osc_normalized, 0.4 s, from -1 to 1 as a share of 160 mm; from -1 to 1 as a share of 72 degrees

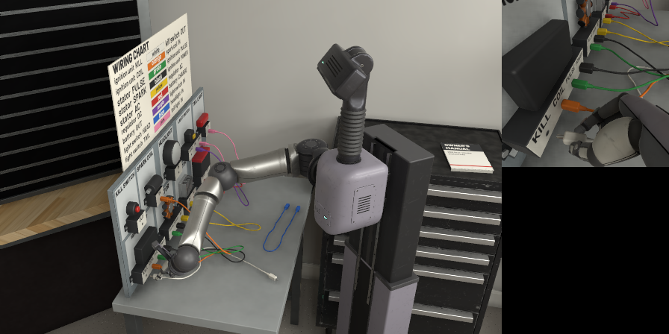R 575 -182 57, 64 -32 -70, -66 -69 -29, 2, tips 8 29 104, 14 48 105, 5 38 53, -8 37 46. Base. Camera 809 1054 1122, -35 -80 -49, -91 40 -1

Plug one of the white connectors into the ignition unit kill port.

[0.039, -0.020, 0.007, 0.014, 0.013, -0.017, 1.00, 0.000, 0.000, 0.000, 0.000, 0.000, 0.000, 0.000, 0.000, 0.000, 0.000, 0.000, 0.000, 0.000, 0.000, 0.000]
